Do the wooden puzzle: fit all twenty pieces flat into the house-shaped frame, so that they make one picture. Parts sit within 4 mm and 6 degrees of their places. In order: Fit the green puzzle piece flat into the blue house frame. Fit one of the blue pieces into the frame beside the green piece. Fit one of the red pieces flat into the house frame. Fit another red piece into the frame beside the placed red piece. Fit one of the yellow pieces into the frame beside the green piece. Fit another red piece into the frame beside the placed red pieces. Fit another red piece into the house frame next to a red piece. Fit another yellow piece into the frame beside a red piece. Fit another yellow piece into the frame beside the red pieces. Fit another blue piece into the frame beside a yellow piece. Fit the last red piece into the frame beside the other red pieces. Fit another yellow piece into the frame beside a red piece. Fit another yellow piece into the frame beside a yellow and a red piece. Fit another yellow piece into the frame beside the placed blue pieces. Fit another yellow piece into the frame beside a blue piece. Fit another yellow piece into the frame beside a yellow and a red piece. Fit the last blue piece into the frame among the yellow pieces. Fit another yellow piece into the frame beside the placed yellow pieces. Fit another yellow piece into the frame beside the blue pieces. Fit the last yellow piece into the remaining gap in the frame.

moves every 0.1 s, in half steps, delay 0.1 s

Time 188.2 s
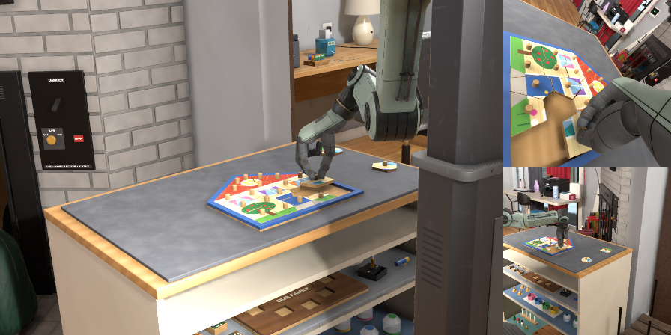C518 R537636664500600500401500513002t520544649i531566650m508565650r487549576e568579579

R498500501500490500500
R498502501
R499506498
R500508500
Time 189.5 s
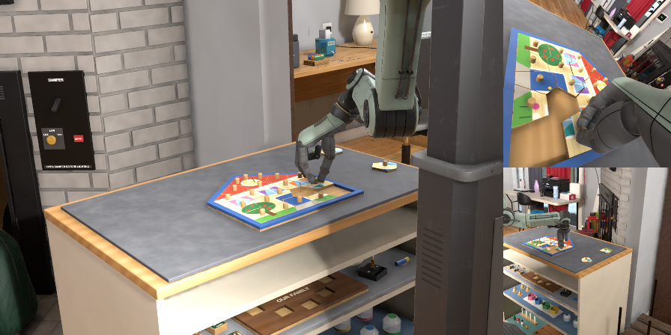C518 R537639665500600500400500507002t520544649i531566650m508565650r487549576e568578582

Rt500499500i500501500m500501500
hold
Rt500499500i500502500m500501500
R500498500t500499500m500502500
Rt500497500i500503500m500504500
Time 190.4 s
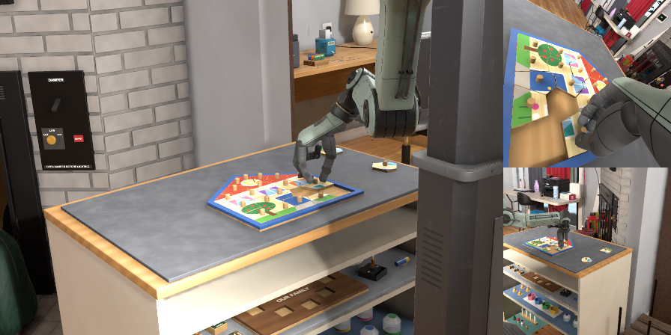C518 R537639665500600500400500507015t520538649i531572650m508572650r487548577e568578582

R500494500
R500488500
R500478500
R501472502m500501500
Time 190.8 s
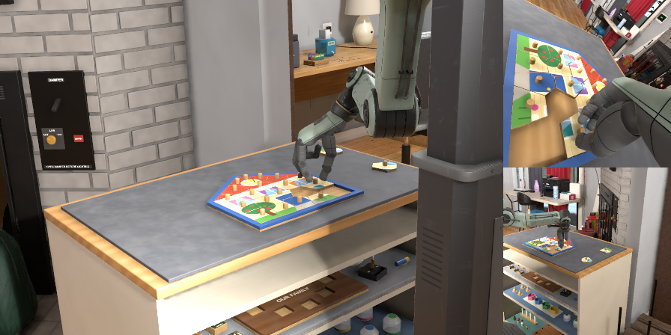C518 R537637665500600500400500506016t519538649i531573650m508573650r487548580e568578582

R513474510500504500500t500499500i500502500m500502500
R530482519500510500500
R550486533500518500500
R567490542500524500500
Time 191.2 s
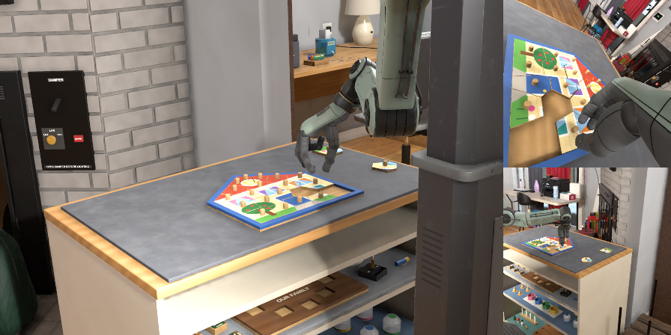C518 R540632667500600500401500510018t519538649i531575650m508575650r487548580e569578583

R578494548500526500500
R584498552499528498500
R586498556499530498500
R586500556502530499500
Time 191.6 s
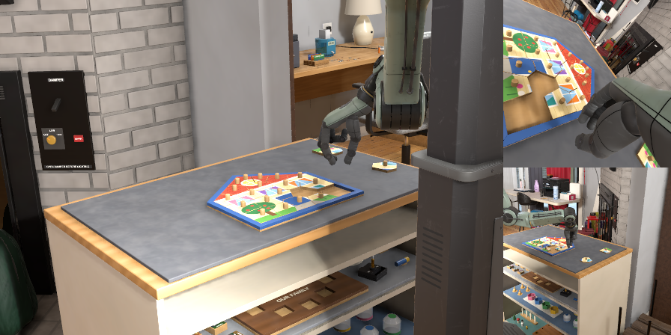C518 R556631678500600500404500530019t519538649i531575650m508575650r487548580e574576589

R585506554502530499500
R584512552501530497500
R579514550501528497500
R570512545502526499500
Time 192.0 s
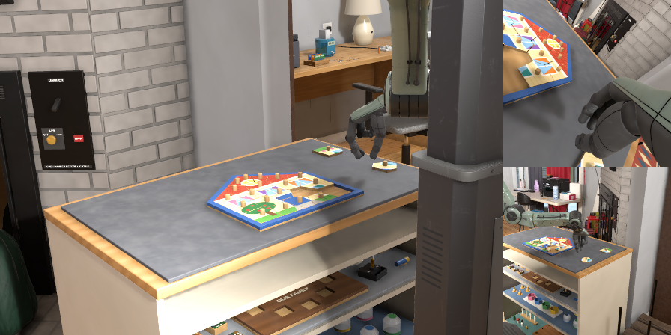C518 R576632690500600500414500551019t519537649i531575650m508575650r487548580e581571596

R552512534502518499500
R533514520502512499500
R516508511
hold
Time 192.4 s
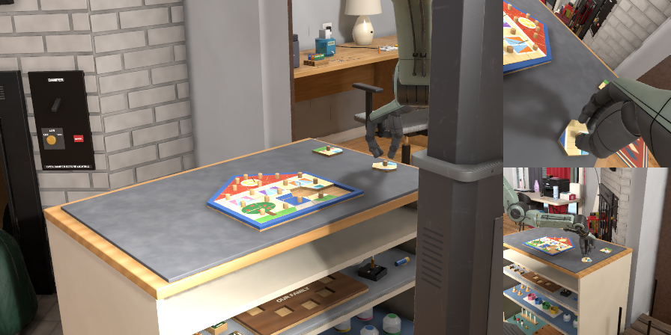C518 R588635698499600500422500563019t519537649i531575650m508575650r487548580e586567602

hold
R497500499499500498500
hold
hold
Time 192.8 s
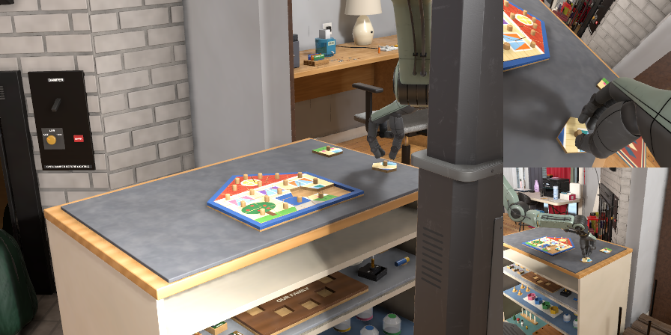C518 R588635698500600500423500564019t519537649i531575650m508575650r487548580e586567602

R500512500
R500524500t500504500i500497500m500498500
R500524500t500507500i500494500m500495500
R500516500i500494500m500495500
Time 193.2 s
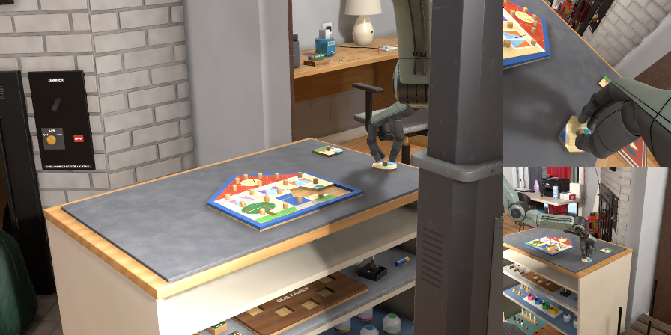C518 R588638698500600500423500564018t519538649i531575650m508575650r487548580e587567603

R500508500t500506500i500493500m500494500
R500504500t500506500i500493500m500494500
Rt500506500i500493500m500494500
Rt500503499i499497499m500499499
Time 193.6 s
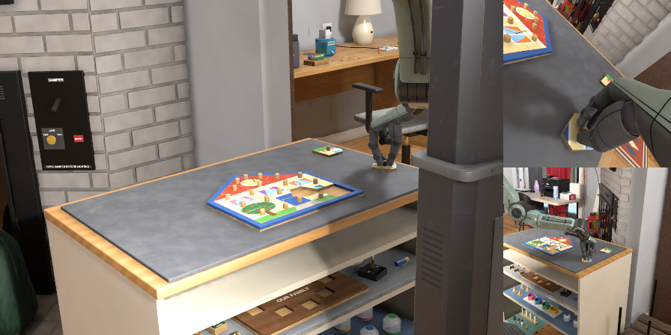C518 R588640698500600500423500564003t519545650i531567651m508568650r487548580e587566603

Rt500504498r500500498
Rm500499499r500500497
R498496501
R498490501r500500498
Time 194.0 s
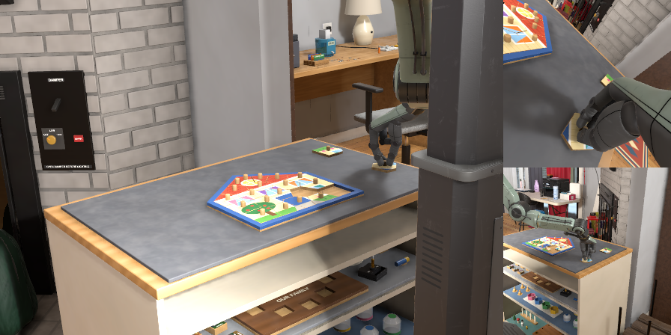C518 R588640698500600500423500564002t519546649i531566651m508568650r487549578e587566603

R500482500
R499476498
R489472490500504500500
R473472479500508500500
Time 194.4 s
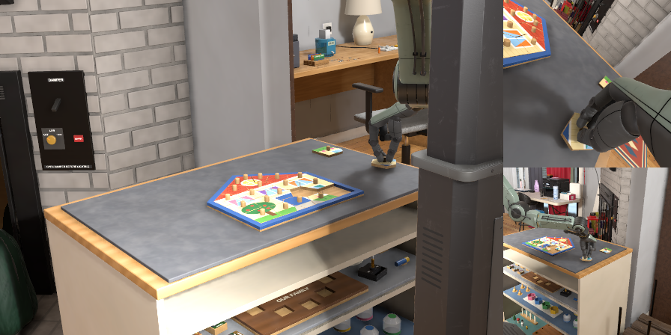C518 R588637698500600500423500564002t519546649i531566651m509568650r487549576e586567602

R457478467500514500500
R443480455500518500500
R433488447500522500500
R426494443501524502500
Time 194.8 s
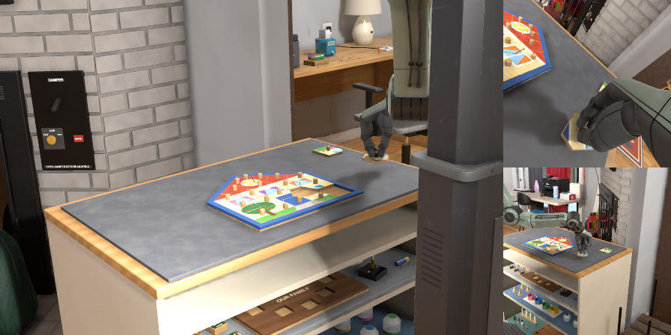C518 R579631691501600500430500571002t519546649i531566651m509568650r487549576e580574590

R426498441501524502500
R426500441498524501500
R424502442498524501500
R424502442500524500500
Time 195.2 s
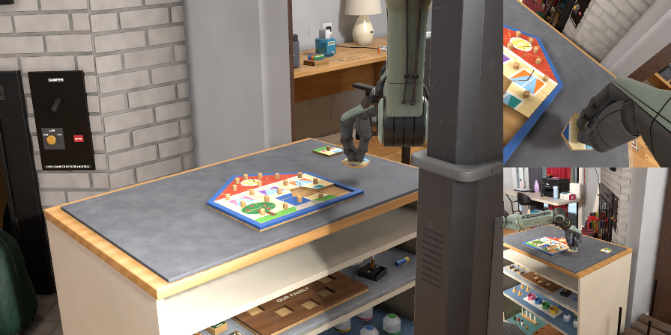C518 R563630678500600500444500583002t519546649i531566651m509568650r487549576e571581571

R426500441500522500500
R426500441501522502500
R426502443501524502500
R427502445498524501500
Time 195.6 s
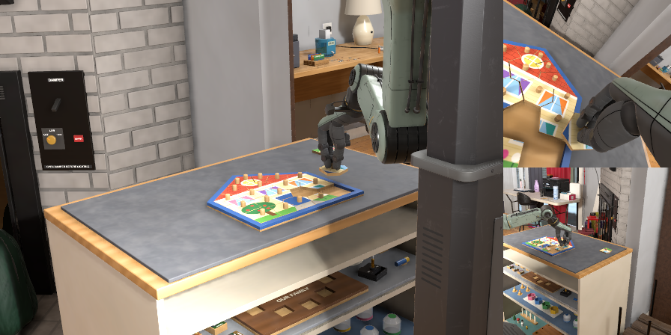C518 R546630665500600501460500592002t519546649i531566651m509568650r487549576e567583554

R433502449498522501500
R444506457501518502500
R459514466501512502500
R472518477498508501500
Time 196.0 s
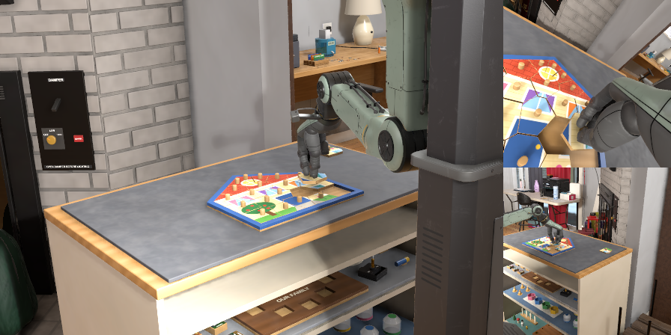C518 R532631654501600501476499597002t519546649i531566651m509568650r487549576e570583544

R484522488498506501500
R491520495
R497514497
hold
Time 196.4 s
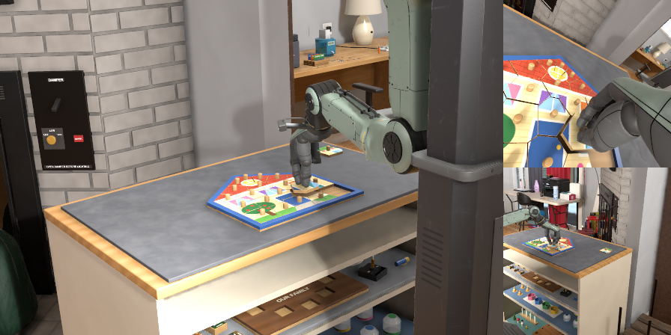C518 R528636650500600500481500598002t519546649i531566651m509568650r487549576e571583542

hold
hold
R500502500
R501504497
R501506497
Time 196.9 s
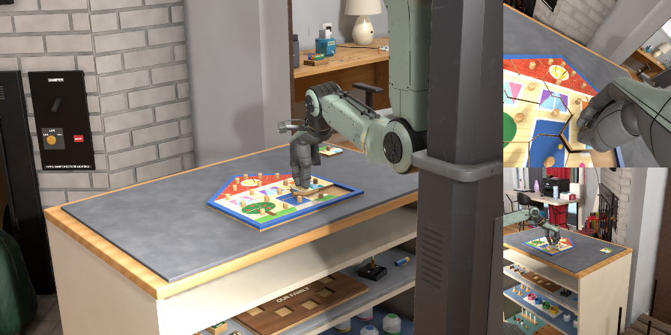C518 R528636650500600500480500598002t519546649i531566651m509568650r487549576e571583542

R499508498
R499508498
R500508500
R500506500
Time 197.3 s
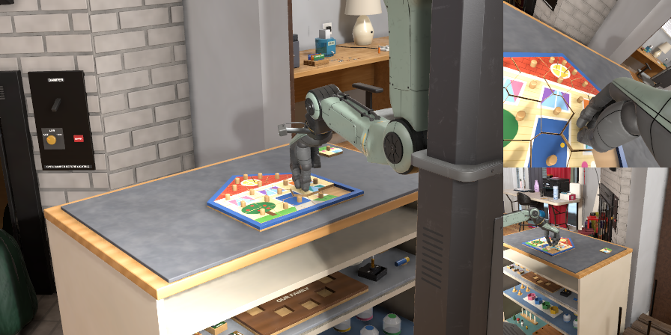C518 R528638649500600500480500598002t519546649i531566651m509568650r487549576e571583541

R500504500
R500502500
hold
hold
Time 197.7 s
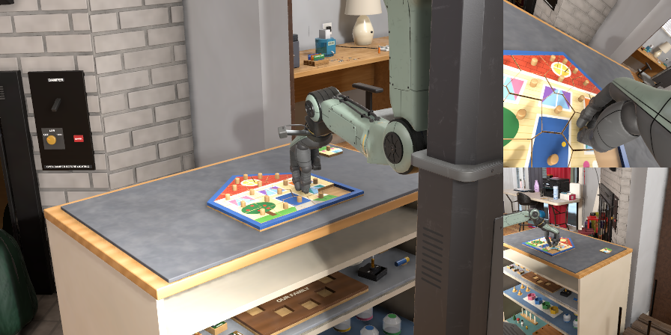C518 R528639650500600500480500598002t519546649i531566651m509568650r487549576e571583541

Rt501502499i500499499m500499499
R500498500t499500500i500499500m500499500
Rt500499500i500501500m500501500
hold
Rt500499500i500502500m500502500
Rt500499500i500502500m500502500
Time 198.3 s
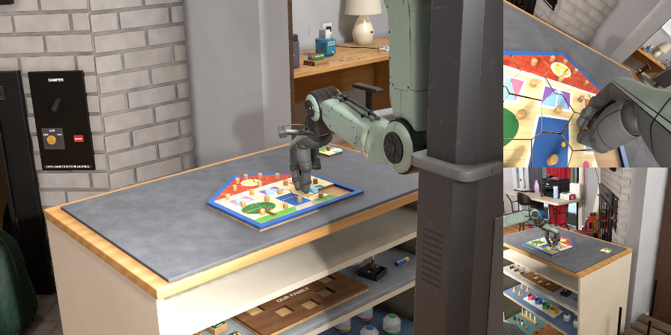C518 R528639650500600500480500598005t519544649i531567651m509569650r487549576e571583541

Rt500495500i500506500m500506500
Rt500495500i499506500r500500502
Ri500504500m500503500r500500503
Rm500500499
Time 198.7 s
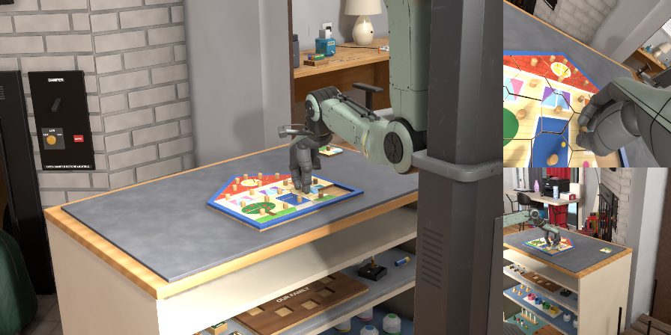C518 R528639650500600500480500598015t519540649i531573651m509574650r487548577e571583541

Rr500500502
Rm500499500
R500496500
R500490500
R500484500
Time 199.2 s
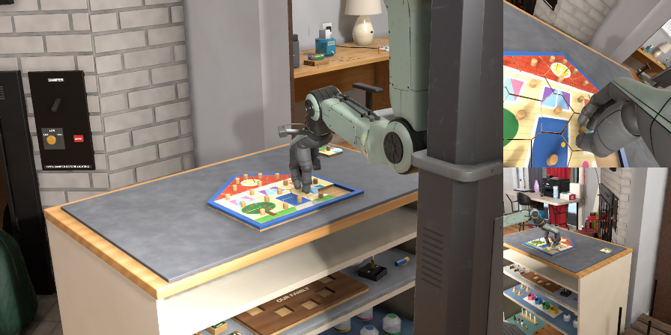C518 R528638650500600500480500598015t519539649i531573651m509573650r487548580e571583541

R500476500
R501474508500502500500t500498500i500502500m500502500
R506476524500508500500
R513482544500516500500
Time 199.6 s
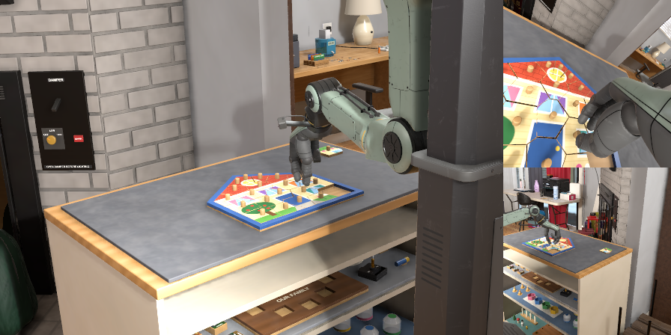C518 R528633651500600500482500598017t519538649i531574650m509574650r487548580e571583542

R518488566500524500500
R521494582500530500500
R525496592500534500500
R526496593500538500500
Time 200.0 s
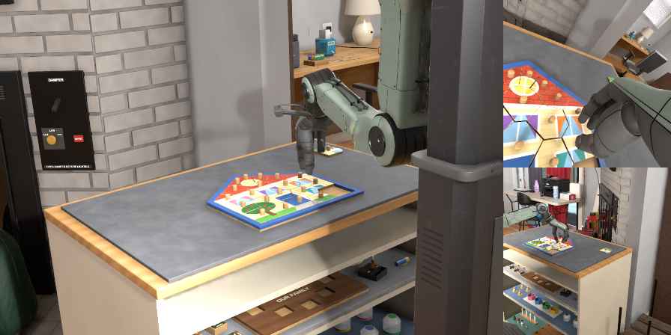C518 R532631666499600500501500600019t519537649i531575651m509575650r487548580e566583553

R527496595501538497500
R528498597501536497500
R526500598502536499500
R526500598502538499500
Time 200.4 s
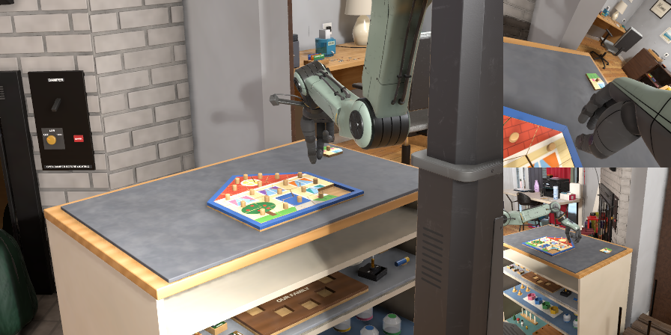C518 R538631688500600499529501596019t519537649i531575651m509575650r487548580e560581573

R526498598502538499500
R525498592502534499500
R523500582502532499500
R519500568502526499500
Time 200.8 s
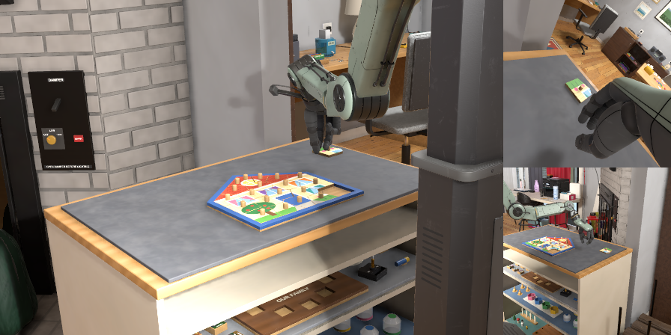C518 R544631709499600500554501584019t519537649i531575651m509575650r487548580e555572595

R513498549502518499500
R506498528502512499500
R502498510
hold
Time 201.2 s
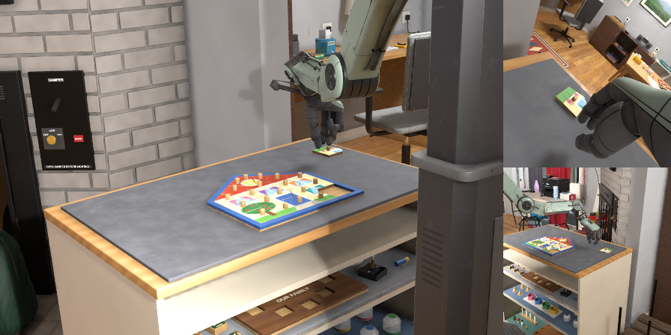C518 R546630718500600500565500576019t519537649i531575651m509575650r487548580e552563609

hold
hold
hold
hold
Re501508502
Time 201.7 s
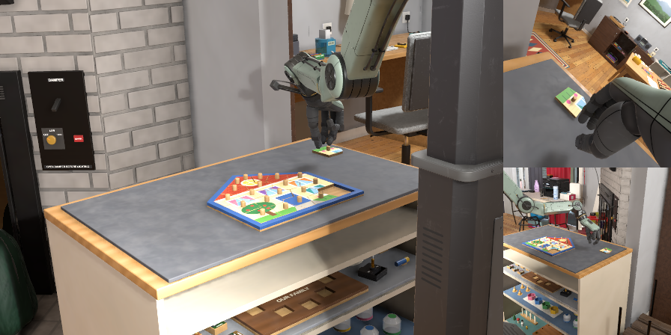C518 R546630718500600501565500576019t519537649i531575651m509575650r487548580e552563609

Re500516500
Re500522500
R499498503e500524500
Re500528500
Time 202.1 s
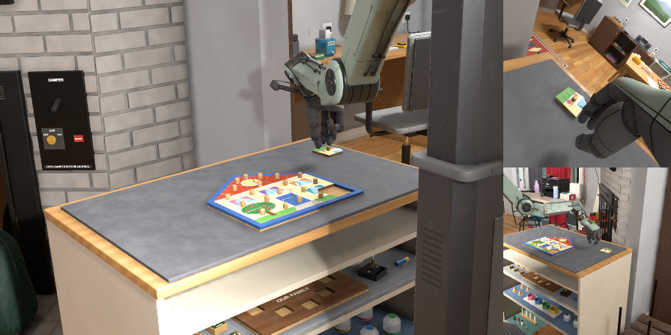C518 R546630718500600501565500576019t519537649i531575651m509575650r487548580e552566609

R500498500e500532500
Re500536500
Re499538503
Re500538504
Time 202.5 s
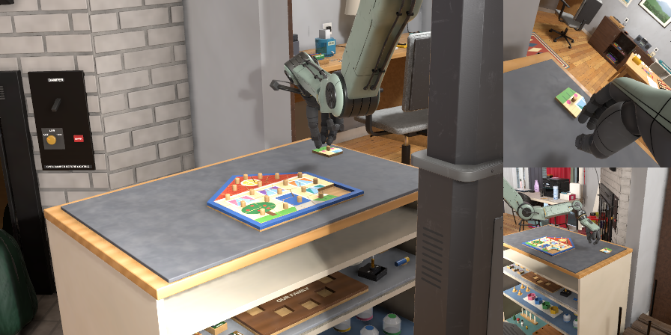C518 R546630718500600501565500576019t519537649i531575651m509575650r487548580e552573608

Re498536505
Re498534505
Re499534507
Re499534507
